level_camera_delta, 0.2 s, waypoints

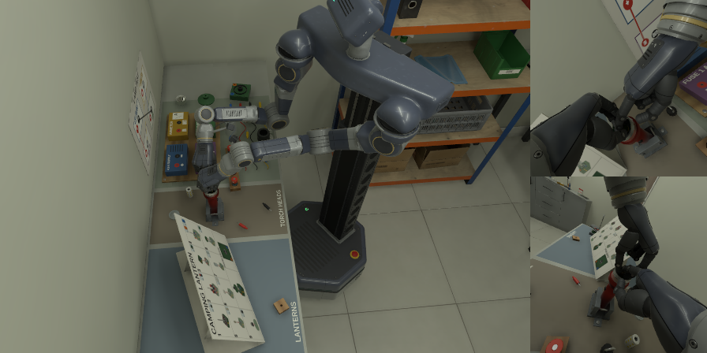R -198 1235 906, 15 95 -26, -16 -24 -96, 0, tips 33 78 95, 34 128 111, 6 40 64, -10 37 59, -22 37 55. L -196 1203 835, -4 100 0, 100 4 3, 7, tips 15 -36 124, 24 -58 125, 6 -59 125, -10 -42 59, -22 -40 54. Base. Camera 1379, 0 81 59, 100 0 0

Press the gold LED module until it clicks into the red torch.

R500513504506500499500t501499501i491470514m500500500r500500501l500500500 L500500500500500500493t500495498i499502499m500504498r500500500l500500500 B500500500
